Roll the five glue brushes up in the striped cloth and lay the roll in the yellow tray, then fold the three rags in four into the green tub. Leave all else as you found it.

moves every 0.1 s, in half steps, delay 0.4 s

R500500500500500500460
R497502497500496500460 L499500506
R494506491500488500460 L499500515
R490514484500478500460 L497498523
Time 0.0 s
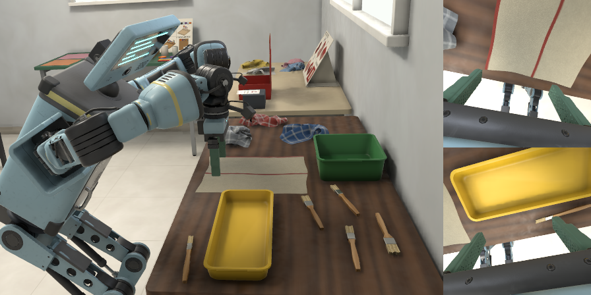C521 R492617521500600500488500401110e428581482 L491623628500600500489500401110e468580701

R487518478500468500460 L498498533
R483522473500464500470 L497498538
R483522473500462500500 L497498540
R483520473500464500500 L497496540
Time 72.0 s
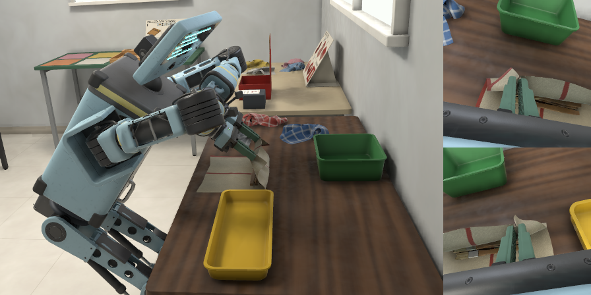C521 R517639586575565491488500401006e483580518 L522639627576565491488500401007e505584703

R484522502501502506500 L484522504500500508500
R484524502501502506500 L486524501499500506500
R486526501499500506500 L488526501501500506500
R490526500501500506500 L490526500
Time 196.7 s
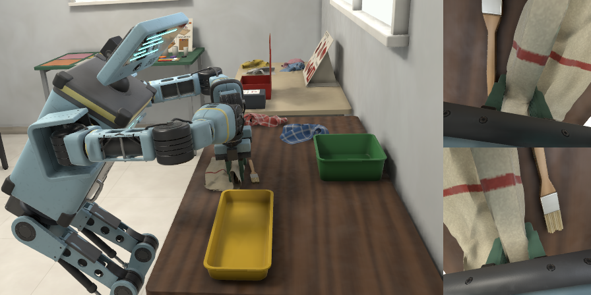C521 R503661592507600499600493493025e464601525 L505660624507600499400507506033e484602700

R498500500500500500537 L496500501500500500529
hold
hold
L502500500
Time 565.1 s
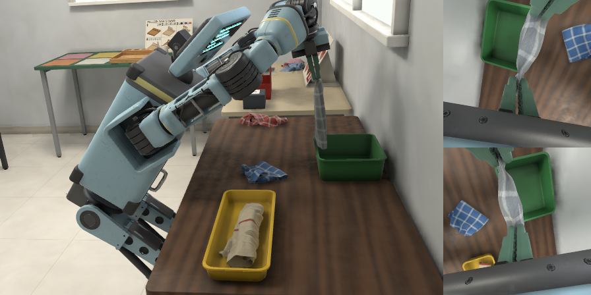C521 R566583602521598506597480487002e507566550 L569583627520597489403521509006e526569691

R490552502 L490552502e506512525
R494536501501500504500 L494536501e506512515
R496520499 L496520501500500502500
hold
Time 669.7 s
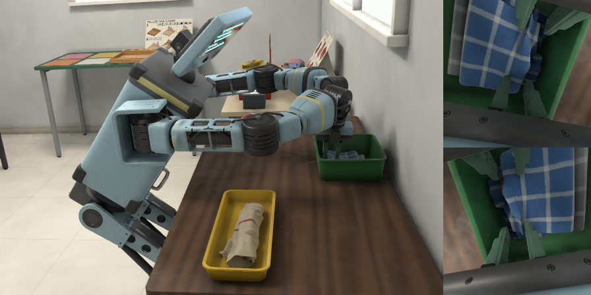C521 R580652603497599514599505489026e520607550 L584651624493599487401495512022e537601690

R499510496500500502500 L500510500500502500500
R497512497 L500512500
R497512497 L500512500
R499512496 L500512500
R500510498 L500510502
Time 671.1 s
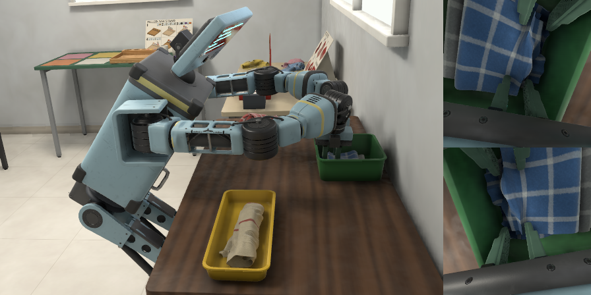C521 R580655601496599514599505489025e520609549 L584655624493599487401495512022e538603690

R494500501 L496500501500500500497
R492500502500500500497 L496500501
R492500500 L496500499500500500497
hold
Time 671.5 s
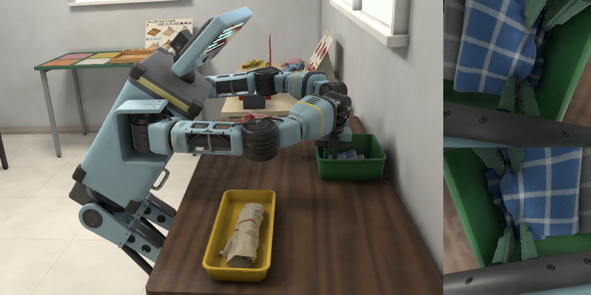C521 R579656602496599514599505489007e520610548 L583655624493599487401495512009e538603691

L498500500
R500500500500500500497 L500500500500500500504
L500500500
hold
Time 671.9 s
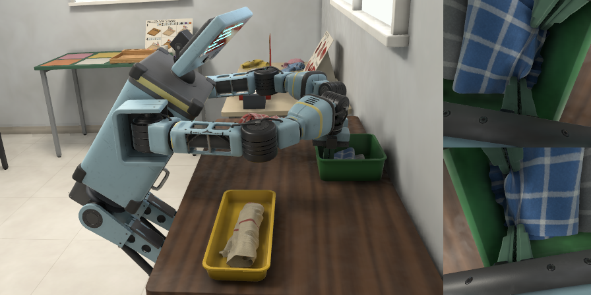C521 R578656602496599514599505489002e519610547 L582655624493599487401495512002e538603692

R500500500500500500504
hold
hold
hold
hold
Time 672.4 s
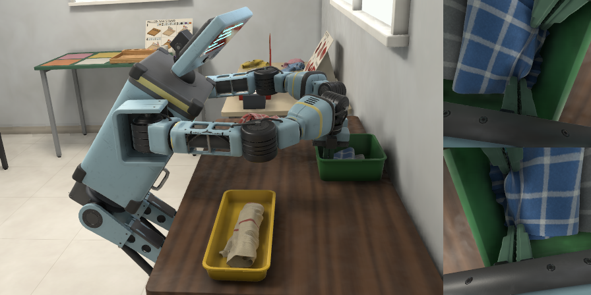C521 R578656602496599514599505489002e519610547 L582655624493599487401495512002e538603692

R502494500500498502500 L500494500500500502500
R502488501501498504500 L500488500501500504500
R504482501501500506500e503484512 L500482500501502506500
R504478499500500508500 L500478500502502508500
R504476499501498512500 L500476500501502512500
R502476500502496516500 L498476500502502516500
R500480500501498514500 L498482500502502516500
R498484500500498510500 L498486499503502512500
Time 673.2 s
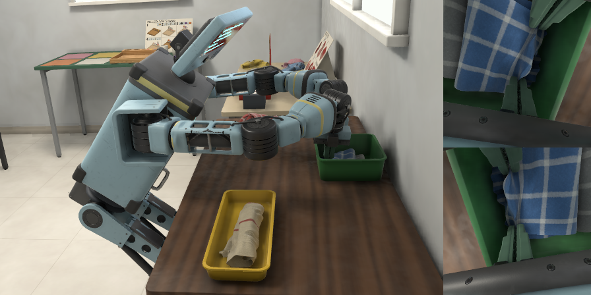C521 R578654602493599515599508490002e520609549 L582653624490599487401492513002e537602690

R498492500501498506500 L498492500501500506500
hold
hold
hold
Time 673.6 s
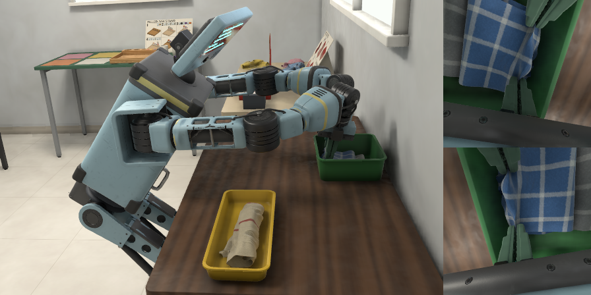C521 R579649602484597516598518491002e521606555 L582648624480597488403482514002e536601682

hold
hold
hold
hold
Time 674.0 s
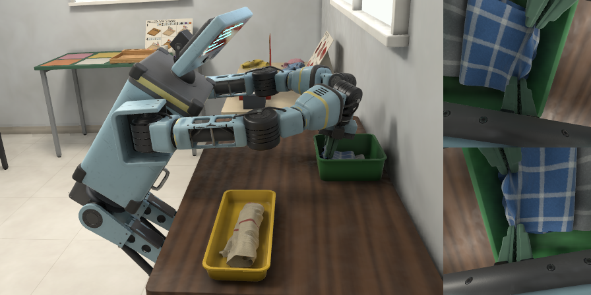C521 R578648602481597516598520492002e522605557 L582647624478597489403479514002e535601680

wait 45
R500504500 L500504500
R502506500 L500508500
R502510500 L502510500
R502514500500502500500 L502512500
R501516498 L502514500
R503514497 L502514500500500498500
R506514499499502494500 L504514499501500494500
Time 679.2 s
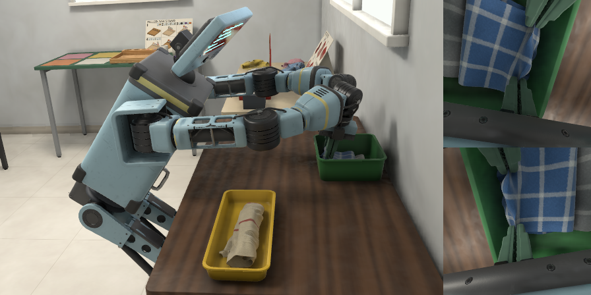C521 R579649602481597516598520492002e522606557 L582648624478597489403479514002e536602680

R506514501498502490500 L506514501500498490500
R508514498498502490500 L508514498498498490500
R508514500500500492500 L508514498498500490500e503496520
R506512501500500492500 L506512499498500492500
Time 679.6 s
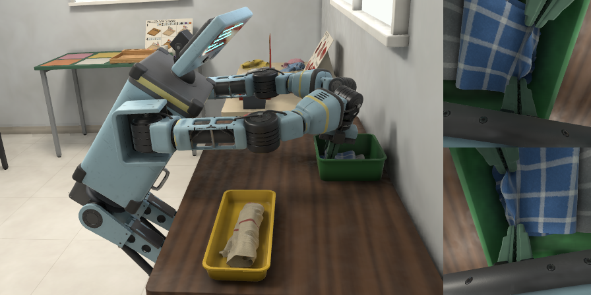C521 R579652601482597516598520491002e522607556 L582651624479597489403480514002e536603680

R504506499499502494500 L504506499499500494500
R504502499 L502504501
R502500500500500498500
hold
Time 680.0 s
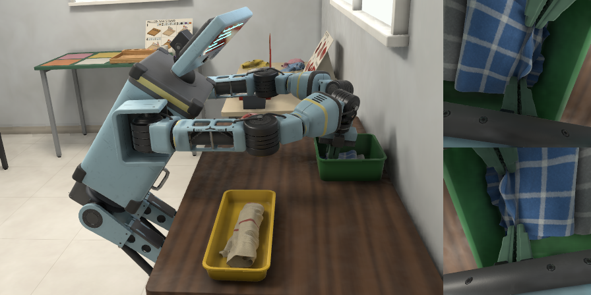C521 R581655601489598515599513490002e521609554 L584654624486598488402488514002e537603684

L500500498
R500500500500500500524 L500500498500498500524
R496502501 L498502500
R494502501 L494502501
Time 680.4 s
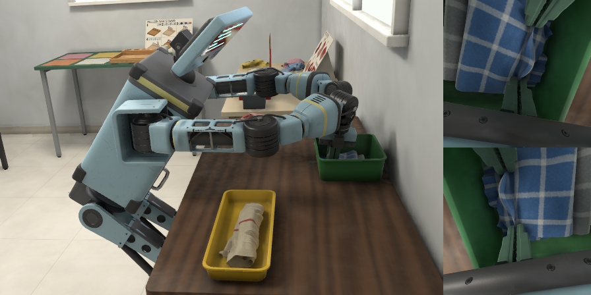C521 R581655601491599515599510490002e521609553 L584655624488598487401490514002e537603686

R492500502 L492500502
R492500500 L492500500
R492502500 L492500500
R494500499 L494500501
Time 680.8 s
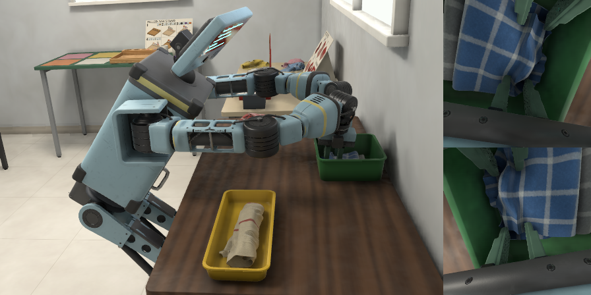C521 R581656601491599515599510489026e521609552 L584655624488598487401490513026e537603686

R498488499 L499490502
R501474498 L501474504
R503454495e504470507 L505454505
R504438491e501460506 L508438508
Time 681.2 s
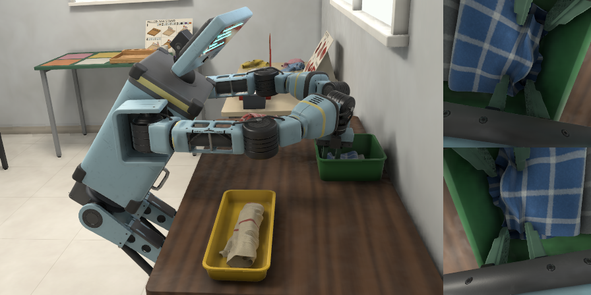C521 R579656601491599515599510489026e520610551 L582655624488598487401490513026e537603688

R505426488 L508424508
R507426488 L508424508
R504450493 L506450507
R501484498
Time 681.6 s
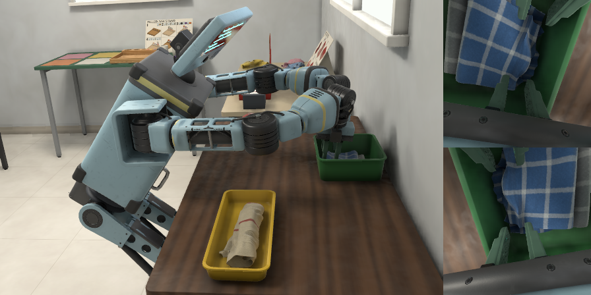C521 R580649601491599515599510489026e520607551 L583648625488598487401490513026e537601689

L502500500
hold
hold
R494492499498506500540 L495492505502494500540
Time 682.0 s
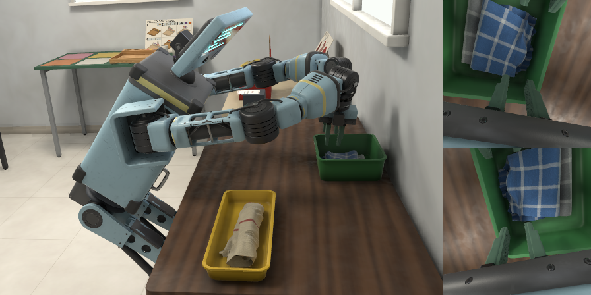C521 R580636598491599515599510489026e520599553 L584635626488598487401490513026e536594686

R489484498498516500540 L493484512504484499540e498482525
R485474495496524501537 L486476520503476497538e500474543
R480468494496530499500 L481470523503468497500
R476468495496534499500 L479468525504466499500
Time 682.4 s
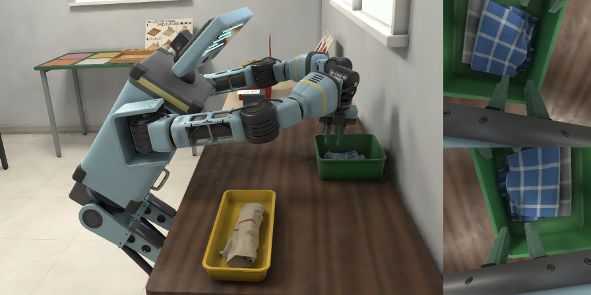C521 R581636599491599515599510489027e520599553 L584635626488598487401490512026e536594686

R474468496496536499500 L477470526506466499500
R470472497494534501500 L475474524506466499500
R467478500494534501500 L471478523504466499500
R468484503496534501500 L470482521504464499500
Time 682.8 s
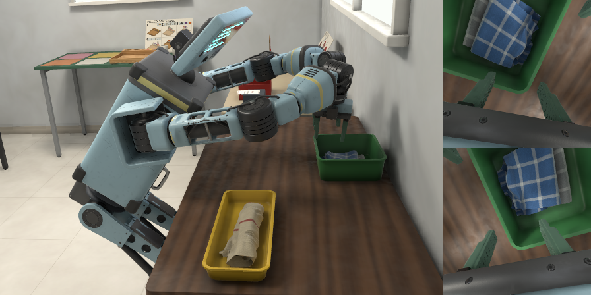C521 R577630598495599513595509470070e519596549 L581630631492599488401491492070e536590694

R468488503498534500500e487486480 L469488518504464501500e491480533
R466494506497534503500e488486482 L469494516504466501500e490480529
R465496506497536503500 L465496517502466501500e491484533
R463498509497536503500 L463498517502466501500e491484531
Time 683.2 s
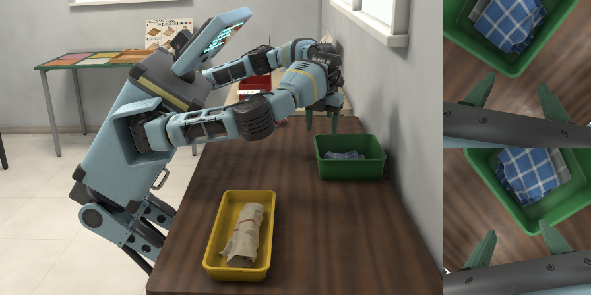C521 R570625597498599510584507446070e516593544 L575625636496599490406493467070e535585703

R461500509497534503500 L461500517502466501500e491486531
R459500510497534503500 L462500515504466499500
R459498510498536500500 L462498515504464499500
R461500509498534500500 L461500517502464501500
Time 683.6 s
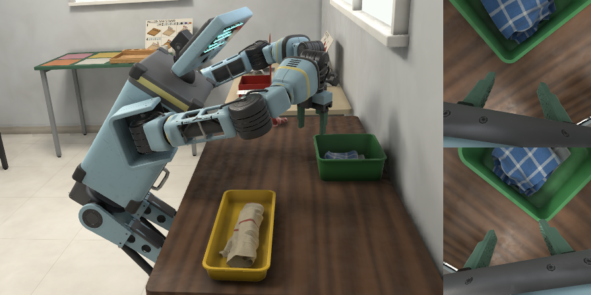C521 R563623599500600508567506426070e514590540 L568623640498600492418494443070e533581710

R461500509497534503500 L461500517502466501500
R459500510497534503500 L461500517504466501500
R459500510497536503500 L461500516504466501500
R461500507497536503500 L461500516502466501500e486480518
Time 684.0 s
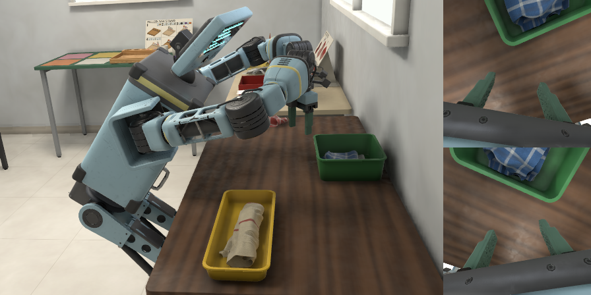C521 R554623601501600506545505411070e512589537 L559623643500600495436496424070e531578716

R461500509497534503500 L461500516502466501500e485480516
R459500510496534501500 L461498516502464501500e492496518
R461500509496534501500 L462500515504466501500e498506517
R469500507499528502500 L470500513504472499500e499506513
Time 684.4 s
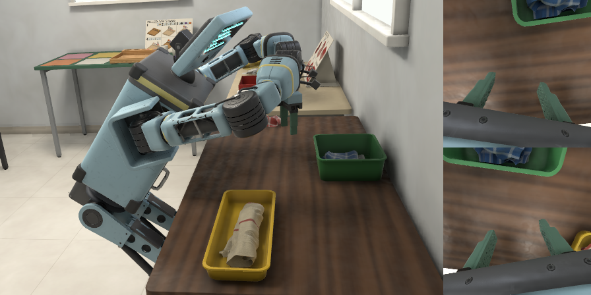C521 R546623603501600503520503402070e510587535 L551623647500600497457498410070e528576722

R477500506499520502500 L480500509502480500500e496498509
R488500503 L489500505500490502500
R496500501500502500500
L500500500500500500500
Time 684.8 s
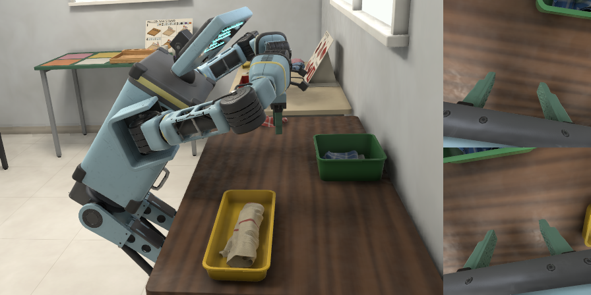C521 R537623604501600500495500400070e509585534 L543623650501600500481500402070e526574725

hold
hold
B498503500
B496508500
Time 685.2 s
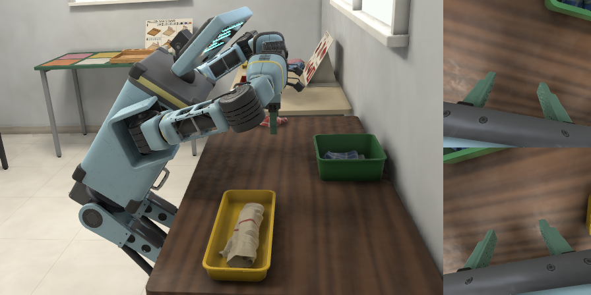C521 R535623605500600500488500401070e508584534 L540623651500600500488500401070e525574727

L499500502 B493513500
B490518500
B487523500
B485527500
B483531500
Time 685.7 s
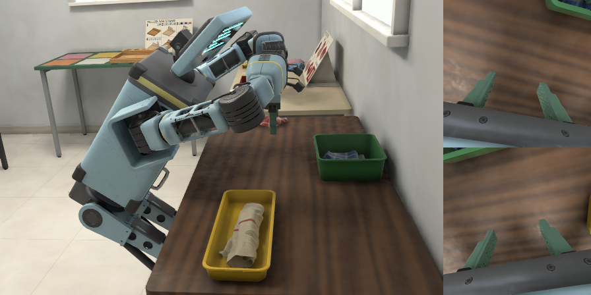C521 R534623606500600500489500401070e508584536 L540623652500600501488501401070e525574728

B482534500
B481536500
B480536500
B480536500
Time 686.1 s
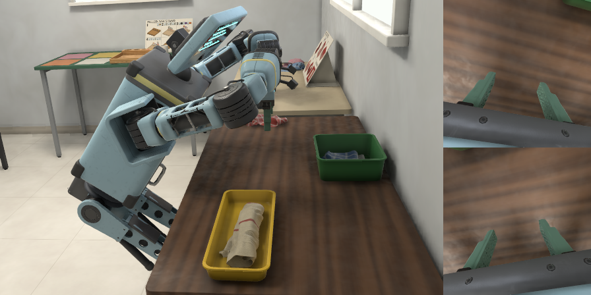C521 R530623616500600500489500401070e504584546 L536623662500600501488501401070e521574738

B480535500
B482534500
B483532500
B484529500
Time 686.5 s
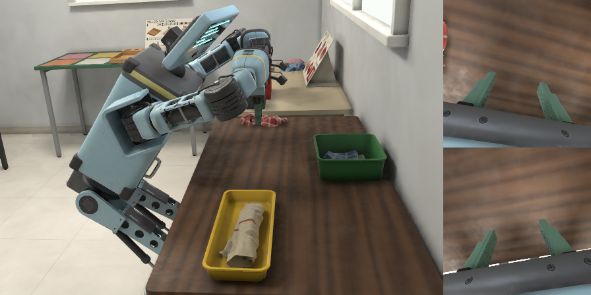C521 R524623633500600500489500401070e497584562 L529623679500600500488500401070e514574754

B486524500
B489520500
B492516500
B494511500
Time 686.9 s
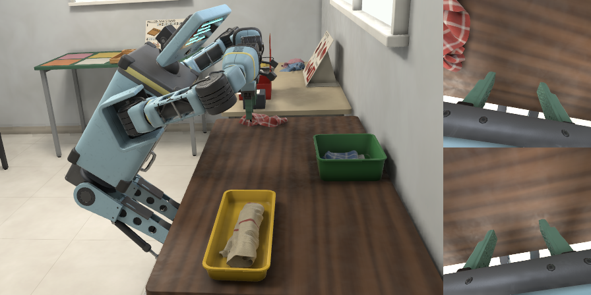C521 R517623648500600500489500401070e491584578 L523623694500600500488500401070e508574770

hold
B499503500
B500505500
B500510500
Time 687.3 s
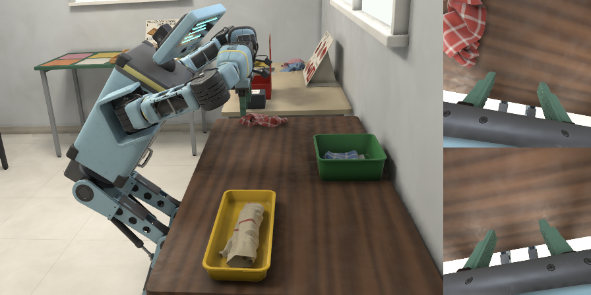C521 R513623658500600500489500401070e487584587 L519623704500600500488500401070e504574780

B500516500
B500521499
B500525499
B500529499
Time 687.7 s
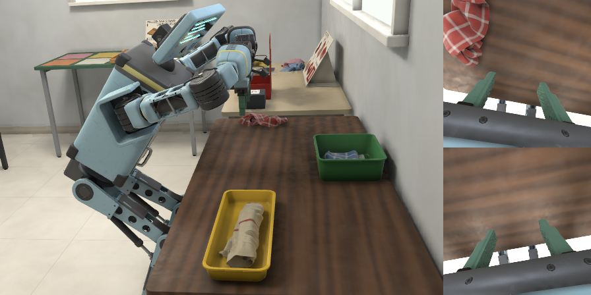C521 R513623660500600500489500401070e486584589 L518623706500600501488501401070e503574782

B500532499
B500534498
B500536498
B500537499
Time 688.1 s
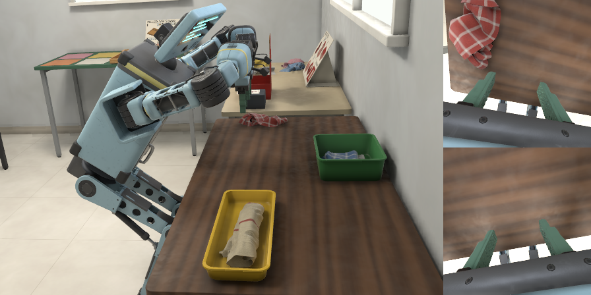C521 R514623668500600500488500401070e487584597 L519623714500600500488501401070e504574790

B500537499
B500537499
B500535498
B500533498
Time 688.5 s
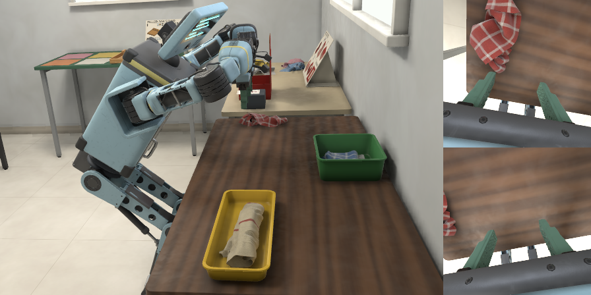C521 R515623682500600500488500401070e488584612 L521623728500600500488500401070e507574804

B500531499
B500528499
B500524499
B500520499
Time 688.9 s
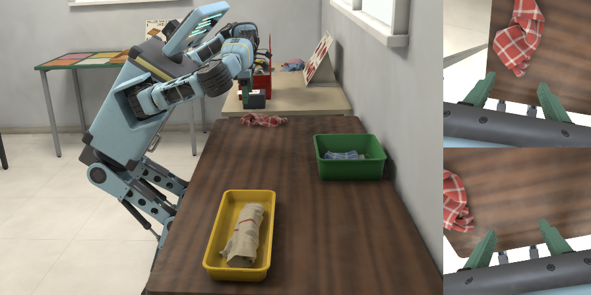C521 R517623698500600500488500401070e490584627 L523623744500600500487500401070e509574820

B500515500
B500510500
B500505500
hold
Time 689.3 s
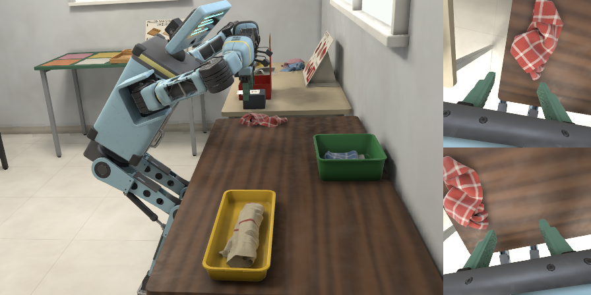C521 R519623710500600500487500401070e491584639 L525623756500600500487500401070e511574831

hold
hold
hold
R500500502500498500493 L500500502500500500493
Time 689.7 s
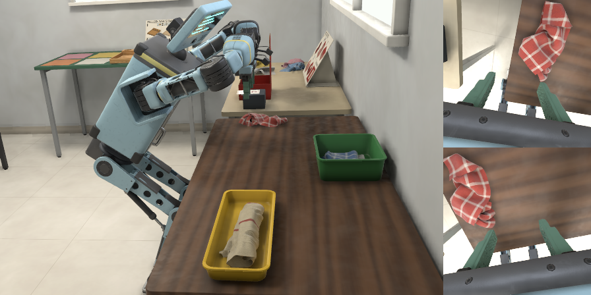C521 R519623714500600500487500401070e491584644 L525623760500600500487500401070e511574836

R505502503500492498500 L499500504500498500500
R512506505500486498493 L498500509500496500500
R521508509498476499500 L497502513500492500493
R526510514497468497493 L498502517500490500500
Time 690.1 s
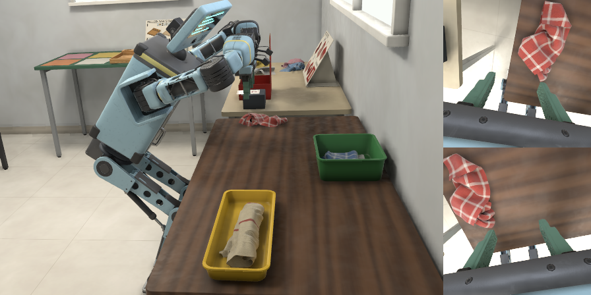C521 R519623714500600500487500401070e491584644 L525623760500600500487500401070e511574836

R528512516497466495500 L496502519500490500493
R528512516497466495493 L497502521500490500500e499514521
R528510514497464495500 L497502521500490500493e501518520
R528510514497464495493 L496502519500490500500e499516521
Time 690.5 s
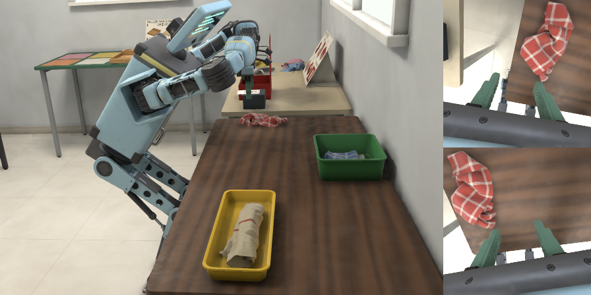C521 R522624715501600499498499400056e493585646 L525623762500600500490500401056e511574838

R528512516497466495500 L496502519500490500493
R526512516497466497495 L496502519500490500500
R526510516497466497500 L496502519500490500495
R526512516499466494500 L496502519500490500500
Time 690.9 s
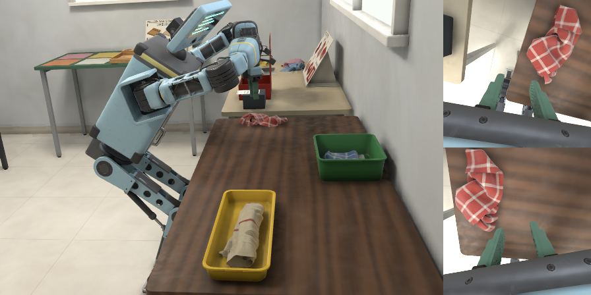C521 R528627719505600498524497403042e496587650 L524624766501600500497500400042e510576842

R526512516499464494500e508504515 L496502519500490500500
R525514517497464495500e508504517 L496502519500490502500
R523514519497466495500e508506517 L496502519500490502500
R522518522497466495500e508508517 L498502519500490500500
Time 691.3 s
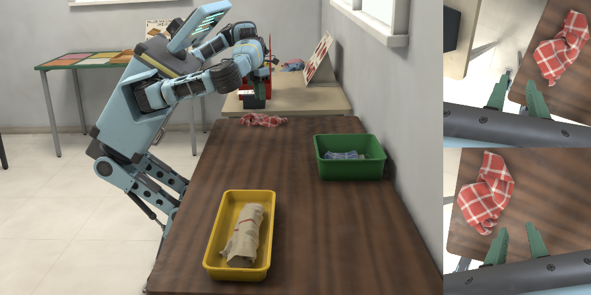C521 R534629722508600497548493413030e499589654 L523624770501600500505500400030e509578846

R524522525495466495500 L496502519500490500500
R525526529492466494500 L496502519500492500500
R522530532492466494500 L496502519500490500500
R520532534492466494500 L496502519500490500500
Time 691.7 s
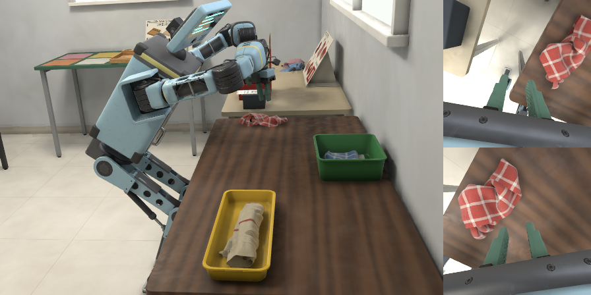C521 R539632726513599498569490429030e500590658 L523625775500600500513500401030e507578850

R520534534492468494500 L496502519500490500500
R518534535492466494500 L496500519500490500500
R517532535494466493500 L496500519500490500500
R517532535494468493500 L496502519500490500500
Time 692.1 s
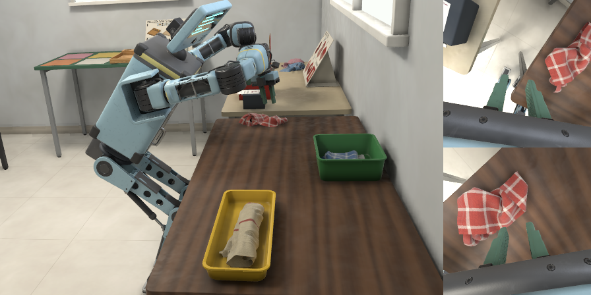C521 R544638732517598497585483450030e503593664 L522625779500600500520500402030e505579854

R515526527495474495500 L498502517500492500500
R511518520495480497500 L499500513
R504510509 L499500504500498500500
hold
